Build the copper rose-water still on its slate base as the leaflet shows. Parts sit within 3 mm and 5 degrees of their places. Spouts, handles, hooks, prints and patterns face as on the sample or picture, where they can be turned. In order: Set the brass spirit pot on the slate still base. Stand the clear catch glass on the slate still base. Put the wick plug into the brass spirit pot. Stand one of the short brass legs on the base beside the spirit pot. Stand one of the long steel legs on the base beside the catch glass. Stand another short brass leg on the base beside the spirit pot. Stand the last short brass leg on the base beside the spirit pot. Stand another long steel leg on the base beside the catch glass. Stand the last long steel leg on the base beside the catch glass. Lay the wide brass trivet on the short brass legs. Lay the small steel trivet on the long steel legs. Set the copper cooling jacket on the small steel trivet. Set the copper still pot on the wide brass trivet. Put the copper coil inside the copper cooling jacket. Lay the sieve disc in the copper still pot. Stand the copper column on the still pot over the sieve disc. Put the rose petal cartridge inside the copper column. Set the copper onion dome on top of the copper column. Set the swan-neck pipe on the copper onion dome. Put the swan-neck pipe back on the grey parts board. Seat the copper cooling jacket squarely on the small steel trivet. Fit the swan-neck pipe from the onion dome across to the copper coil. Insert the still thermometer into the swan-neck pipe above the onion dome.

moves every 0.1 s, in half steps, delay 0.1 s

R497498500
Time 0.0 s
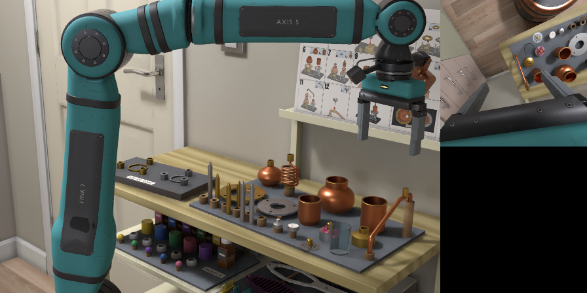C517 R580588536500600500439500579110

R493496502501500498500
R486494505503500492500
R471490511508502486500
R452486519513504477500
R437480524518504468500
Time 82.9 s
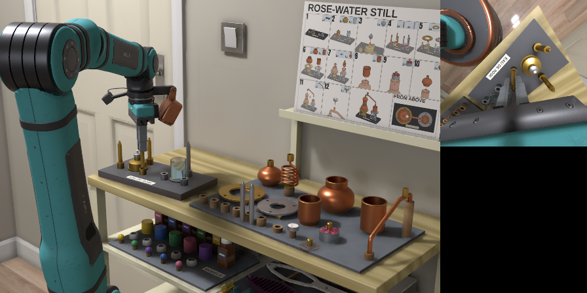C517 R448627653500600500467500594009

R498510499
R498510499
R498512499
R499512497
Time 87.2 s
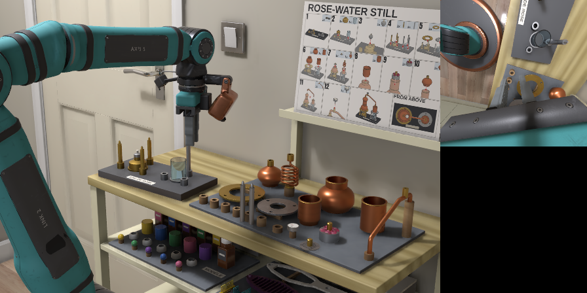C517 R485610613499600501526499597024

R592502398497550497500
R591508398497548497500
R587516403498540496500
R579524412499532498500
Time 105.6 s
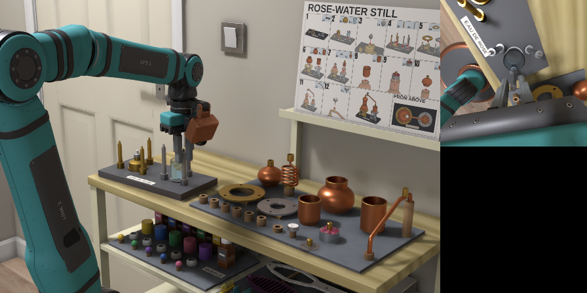C517 R477628633500600500578500563021

hold
hold
R498486499
R498472499
R498456499
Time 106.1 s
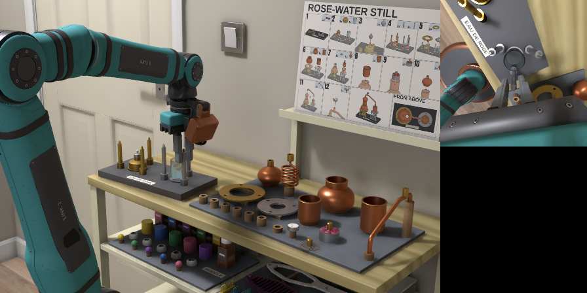C517 R477627632500600500578500563021

R501446498
R510442498500496500500
R518446497500488500500
R529462496500478500500
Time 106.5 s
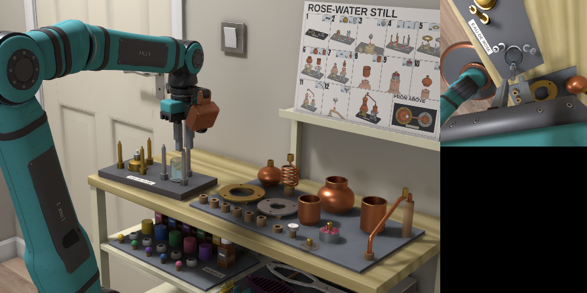C517 R478619632500600501577500564021

R536480494500468500500
R539496492500460500500
R538504493499454499500
R536508492499452499500
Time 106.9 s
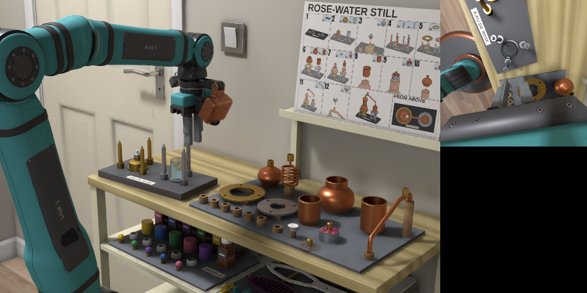C517 R484615632500600500564500577021

R534510494499452498500
R533512495502452499500
R532514496502452499518
R531516494500454500500
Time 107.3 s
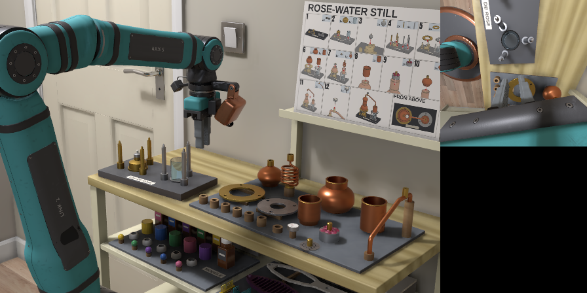C517 R489617631500600500543500590021

R532516494500454500500
R530518495500454500500
R530518495500452500500
R528520495500452498500
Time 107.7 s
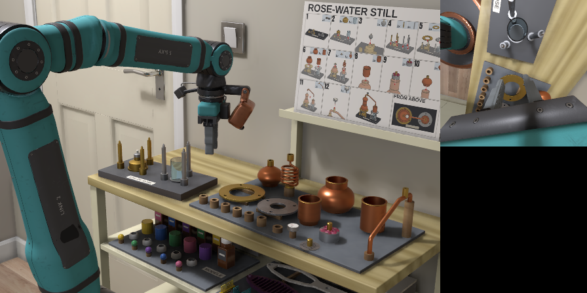C517 R495621630500600500514500599039

R528522495500452498500
R526524493500452498500
R524524495500452500500
R523524496500452500500
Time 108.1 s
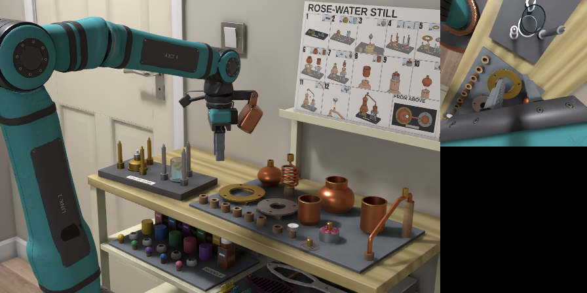C517 R500624630500600500489500599039

R523526496500454500500
R522528495500454500500
R520530496500454500500
R517532496500456500500
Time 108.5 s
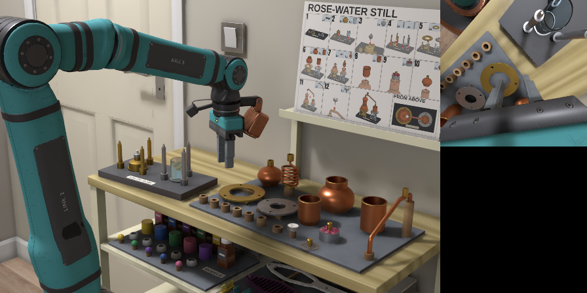C517 R504629629500600500460500591039

R513534495500460500500
R511540497501468498500
R508542498501476498500
R504536498
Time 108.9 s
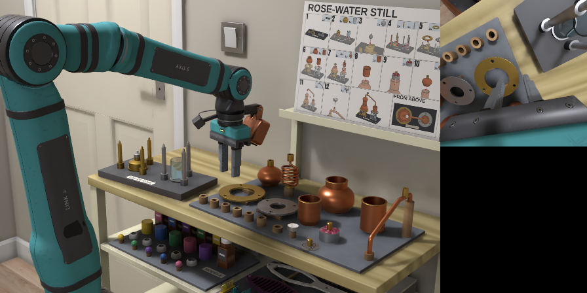C517 R506635629500600500442500581039

R501526498
R501514498
hold
hold
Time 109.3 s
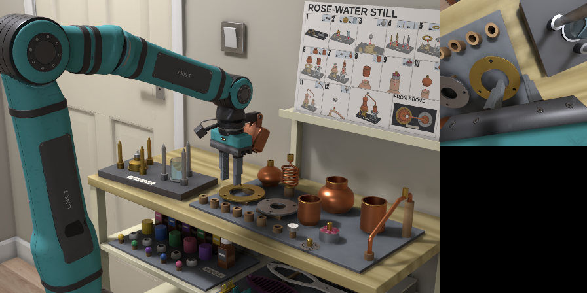C517 R507640629500600500437500578039

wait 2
R496504499
R496512499
R497522500
R498528499
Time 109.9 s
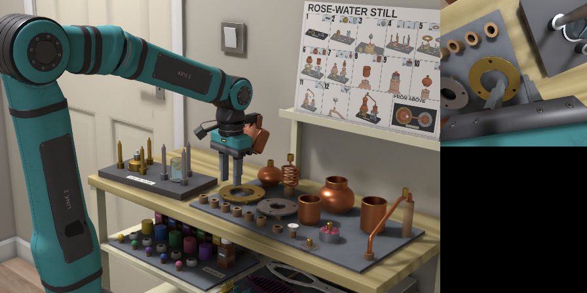C517 R507641629500600500437500578039

R498524499
R498518499
hold
hold
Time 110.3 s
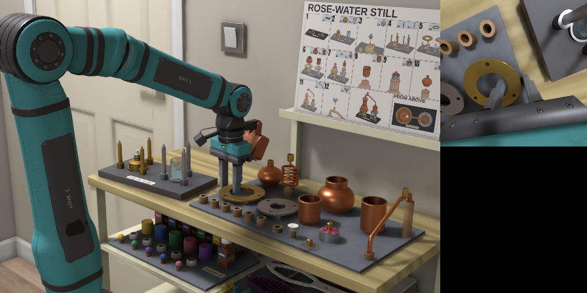C517 R507646629500600500437500578039

hold
R498498499500500500476
hold
hold
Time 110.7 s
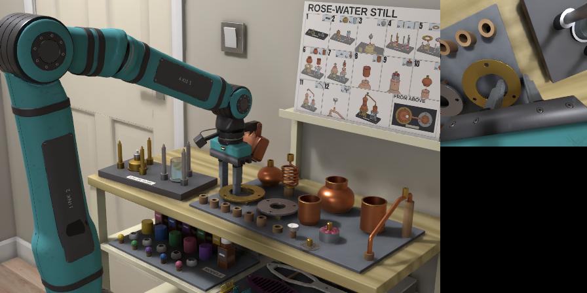C517 R507646629500600500437500578039

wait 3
R500488500
R498474499
R495446503500502500500
R487420507500504500500
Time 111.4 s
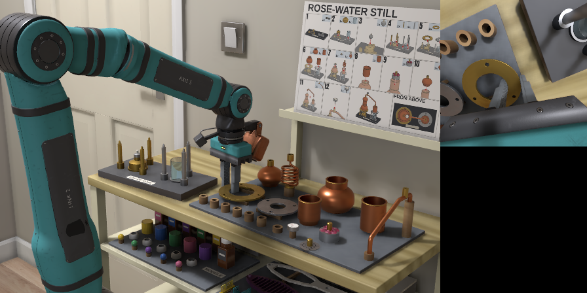C517 R507645629500600500437500578027

R471396520500510500500
R452388531500518500500
R435392546500524500500
R419406557500528500500
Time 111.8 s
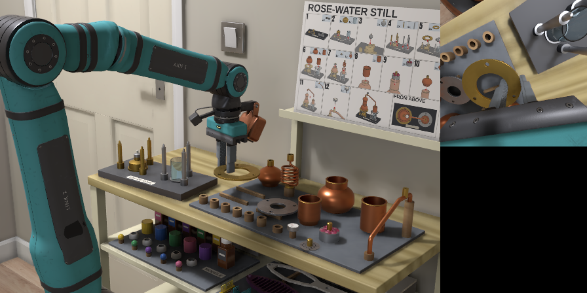C517 R503631632500600501441499581027

R408422566500532500500
R401436571500532500500
R395450575499532502500
R391460578499532502500
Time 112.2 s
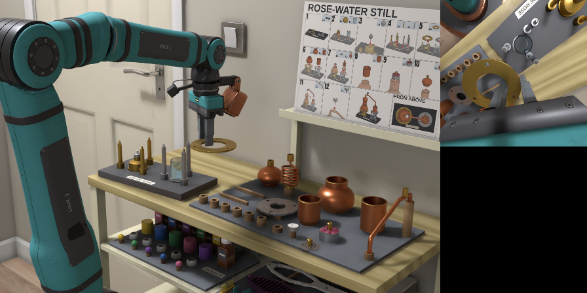C517 R489617642500600501456499590027

R388472578499532502500
R387480579500532500500
R386490579500532500500
R387500579500532500500
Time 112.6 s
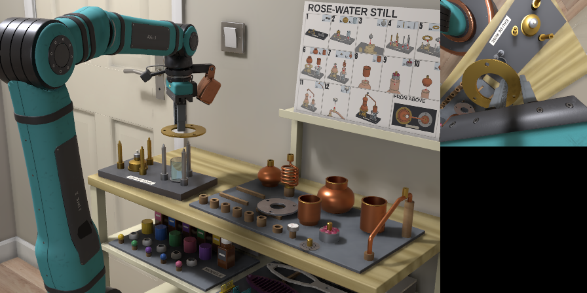C517 R471612655500600500474500597027

R391512578500530502500
R394522573500526502500
R409532563500518502500
R425538550500512500500
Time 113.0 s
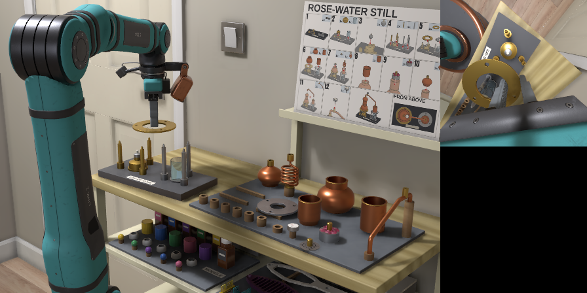C517 R455613667500600501489499599027

R452540531
R471538517
R488530506
R496520500
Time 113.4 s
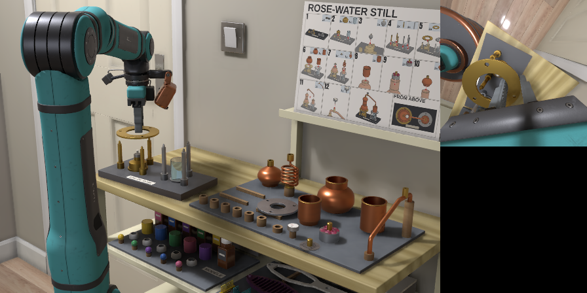C517 R444620675500600501496499600027

hold
R500502498
hold
R500496498498500500500
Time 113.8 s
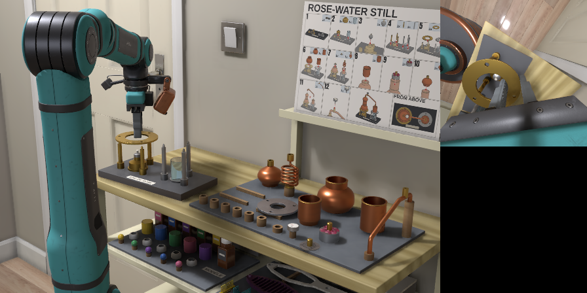C517 R443623675500600501496499600027

R500496496
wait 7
R500494496
hold
hold
R500498496498500500500
R498502496
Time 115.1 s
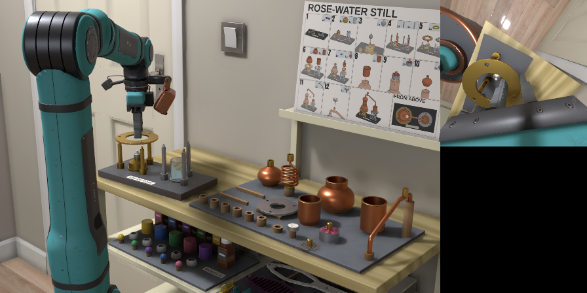C517 R443623675500600500496500600027

R498506496
R498508496498500500500
R500508496
R500508498
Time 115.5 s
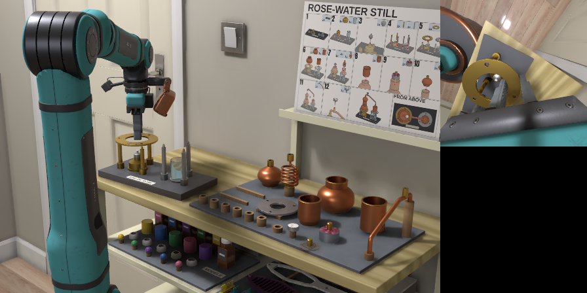C517 R443625675500600500496500600027

R500508498
R500508498
R500506496
hold
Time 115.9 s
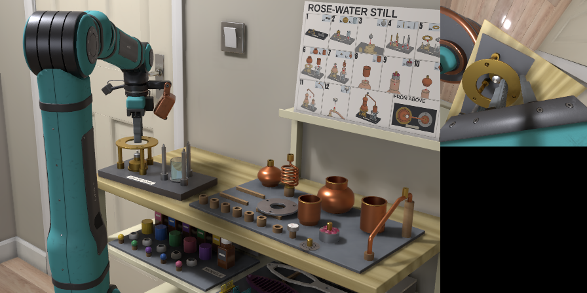C517 R443627675500600500496500600027

hold
hold
R498500498500500500510
hold
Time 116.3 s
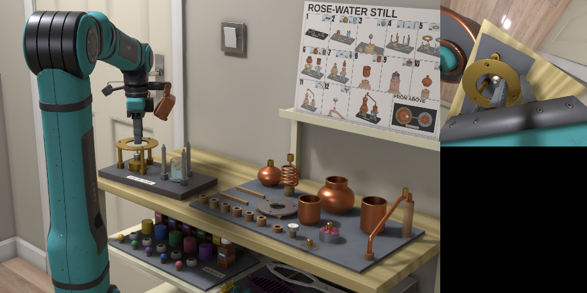C517 R443628675500600500496500600027

hold
R500498498
hold
hold
R500488498
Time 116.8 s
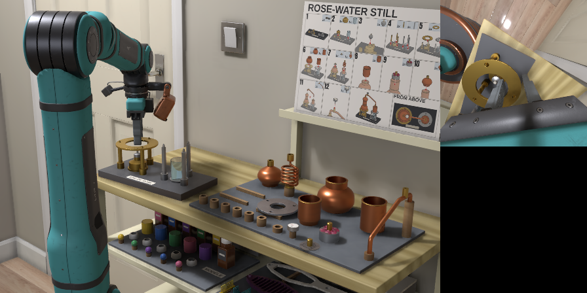C517 R443628675500600500496500600037

R500474496
R506456490
R517444481
R543440460500498500500
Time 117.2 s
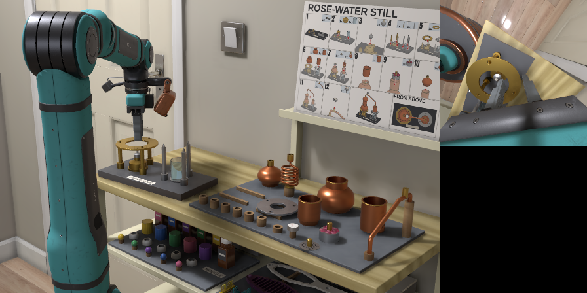C517 R444624674500600500496500600037

R570444437500496500500
R589456417500494500500
R598470408500492500500
R603482403500488500500
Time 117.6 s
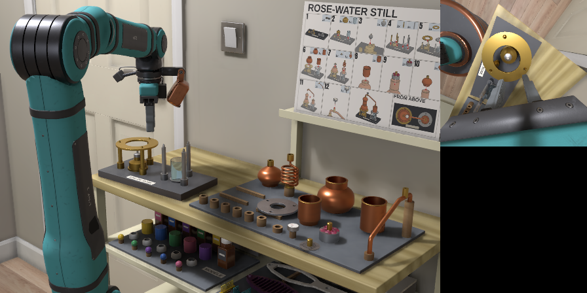C517 R455615664500600500494500600037

R605492403500488500500
R606498402500486498500
R606502404500488498505
R606506404498486498500
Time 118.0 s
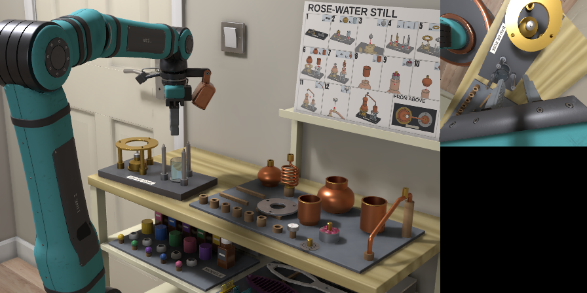C517 R472614649499600500487500599038

R604510404498488498500
R604512403498486498500
R605516403500486498500
R605520402500486498500
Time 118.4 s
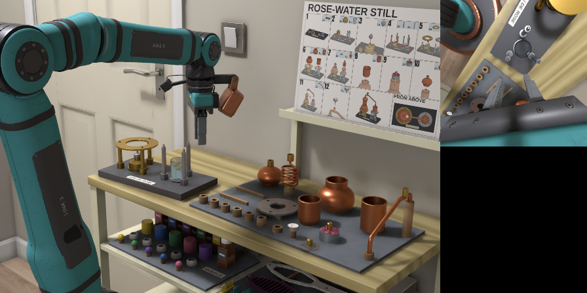C517 R490616633499600500480500598042

R605522404498488498500
R603524403499488498500
R603528405499488498500
R603532404499486498500
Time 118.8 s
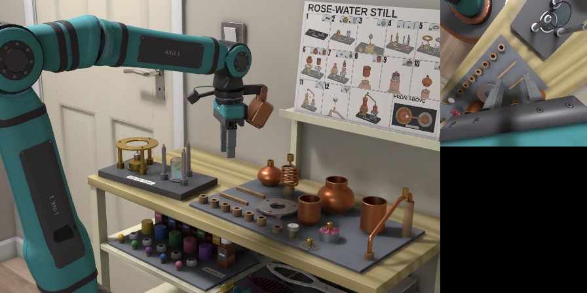C517 R507619618499600500473499596042

R603536405499486498500
R601542406498488499500
R597548408498490499500
R589554417498492499500
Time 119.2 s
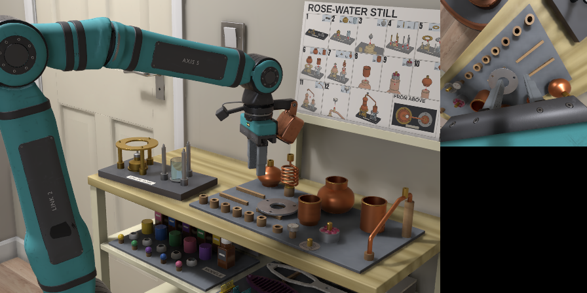C517 R524625602499600501466499594042

R576556428499494497500
R555556446
R536554463
R519544480
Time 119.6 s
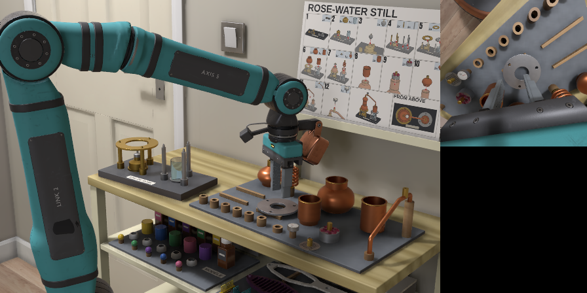C517 R536635591499600500463499593042

R508532490
R501516496
hold
R498502499
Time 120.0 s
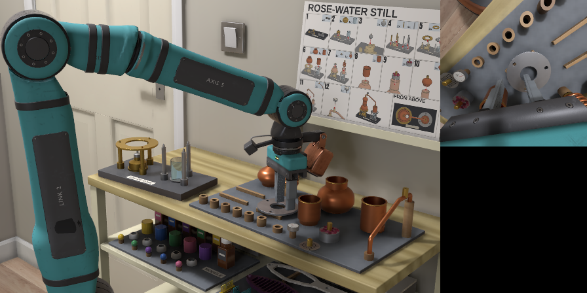C517 R538640589500600500463500593042

hold
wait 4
R497498501
hold
hold
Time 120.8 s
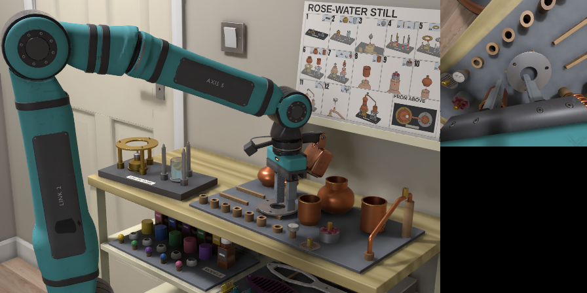C517 R538640590500600500463500593042

R497498501
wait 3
R498510499500498500500
R497522501
R497530501
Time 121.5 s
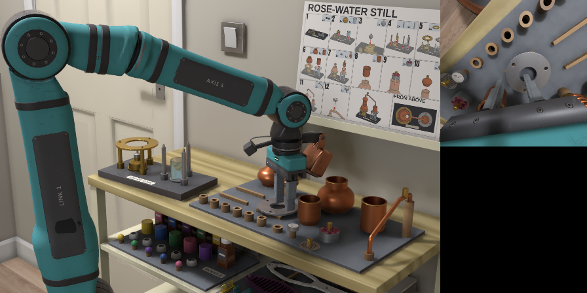C517 R538641590500600500462500593042

R497528501
R498518499
hold
hold
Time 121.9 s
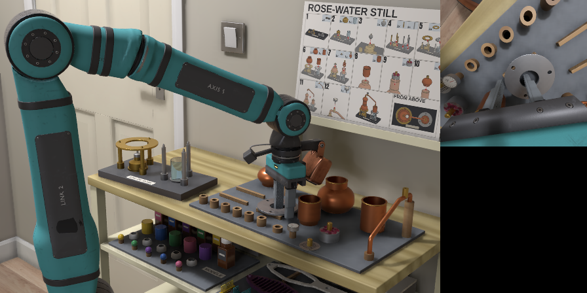C517 R538646590500600500462500592042

R498498499500500500478
R498498499
hold
hold
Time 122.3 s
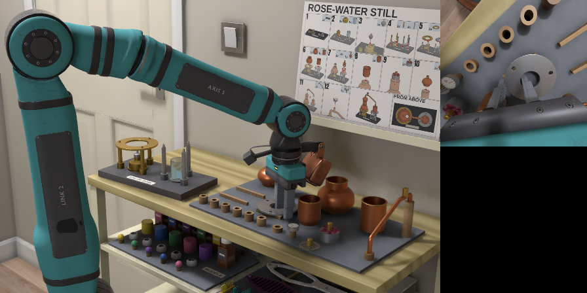C517 R538646590500600500462500592032

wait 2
R498486499
R495474502
R481452516500496500500
R460436533500490500500
R439424553502478501500
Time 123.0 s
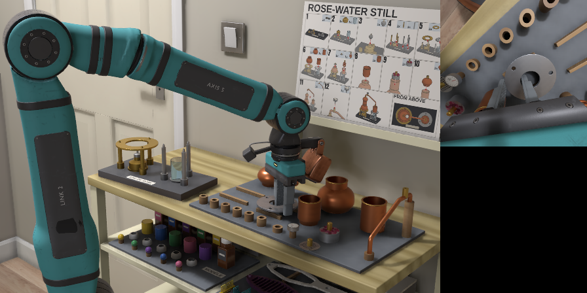C517 R537643591500600499461500592032

R424424565502468501500
R415430572502460501500
R412436575502454501500
R412440578502452501500
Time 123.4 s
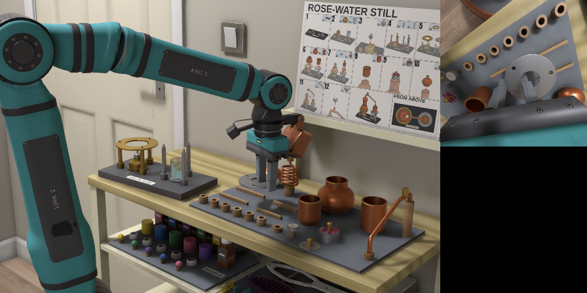C517 R526631600500600499448501585032

R410444578502452501500
R408448580502452501500
R407450580501452501500
R406454581501450501500
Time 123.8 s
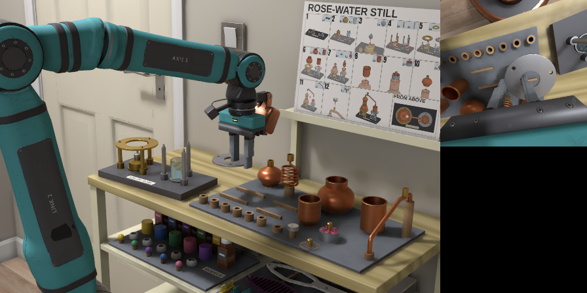C517 R511622613500600499426501568032

R406458581501450502500
R405464580501452502500
R406470581501456502500
R412482575503466501500
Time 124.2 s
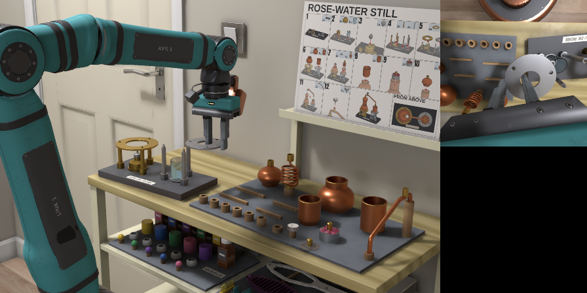C517 R496616627501600499411501545032

R422496563503476503500
R442512545
R462522525501494502500
R481524512
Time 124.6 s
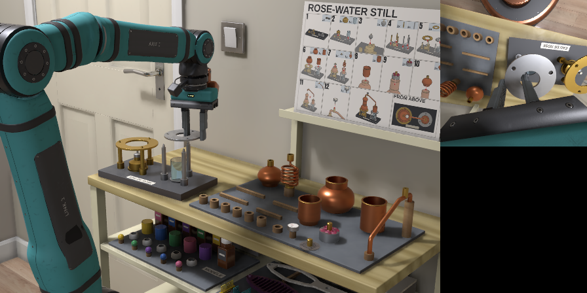C517 R484614637501600500405501530032

R491518505
R498510501
hold
hold
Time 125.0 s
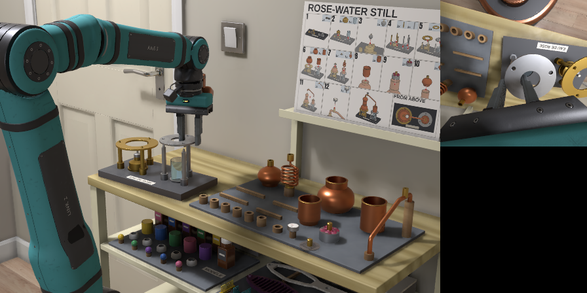C517 R481618640500600500404500529032

hold
hold
hold
R498496499501500502500
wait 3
R499498498
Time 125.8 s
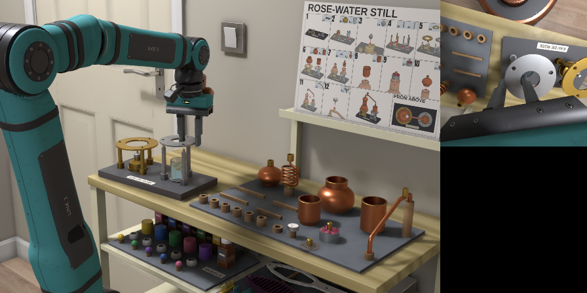C517 R481619640500600500404500529032

R499502496
R499506496
R499508496
R499510498
R498510499
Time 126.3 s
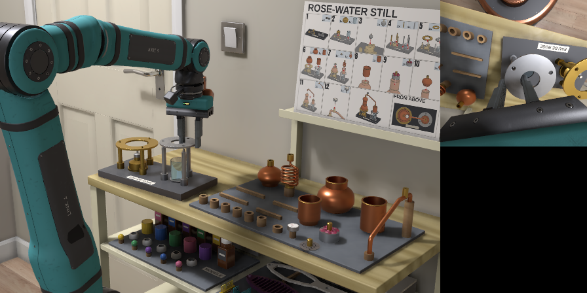C517 R481620639500600500404500529032

R498510501
R498508499
R499506498
R499502498
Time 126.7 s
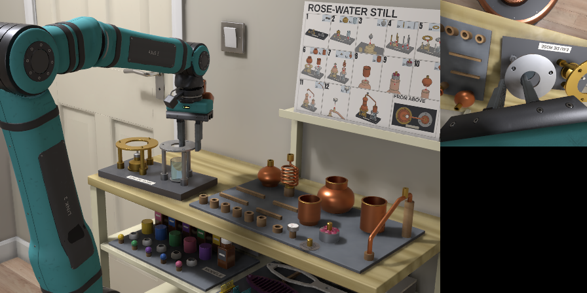C517 R481622639500600500404500529032

hold
hold
R498500499500500500510
hold
hold
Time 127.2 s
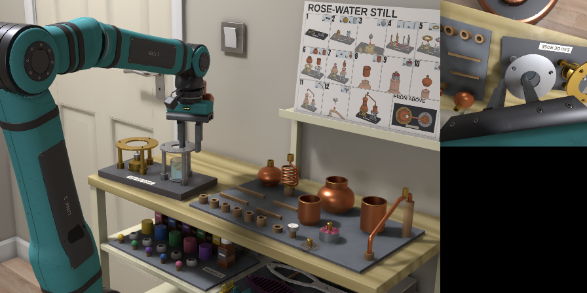C517 R481623639500600500404500529036

hold
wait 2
R499488498
R501476498
R510460491
